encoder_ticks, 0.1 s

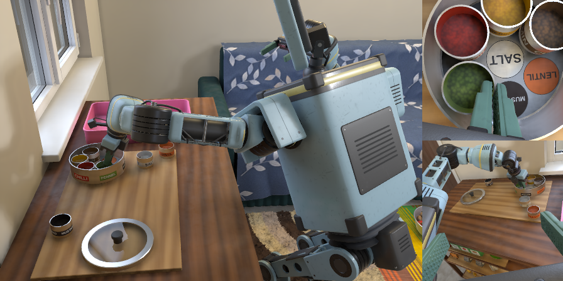R joints 99 36 -23 127 -70 70 5, 365 -60 1196, 1 95 -30, 100 -3 -6, 110. L joints -11 112 27 96 -95 61 65, 533 550 883, 28 23 -93, 65 -76 1, 4. Torso joints 354. Base. Camera -639 995 1625, 70 -53 -48, -60 -80 1
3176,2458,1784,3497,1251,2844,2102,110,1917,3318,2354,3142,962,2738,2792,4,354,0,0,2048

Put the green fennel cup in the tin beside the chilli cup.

3176,2458,1784,3497,1251,2844,2102,110,1914,3318,2353,3141,961,2735,2793,19,354,0,0,2048
